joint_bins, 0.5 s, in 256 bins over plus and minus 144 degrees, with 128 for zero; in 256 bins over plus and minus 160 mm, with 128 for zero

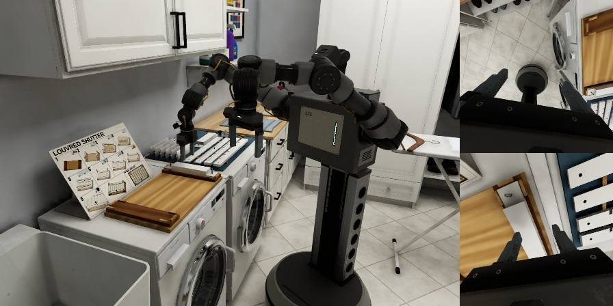R joints -41 135 14 102 -48 23 21, 487 -499 105, 2 -3 -100, -93 -38 -1, 62. L joints 132 -16 -146 46 -75 75 139, 605 61 335, 0 0 -100, 0 -100 0, 110. Torso joints 691. Base. Camera 1237 775 692, -58 -73 -37, -78 62 0

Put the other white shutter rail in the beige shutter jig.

144 116 115 130 120 125 131 168 128 128 128 128 128 128 128 255 128 128 128 128
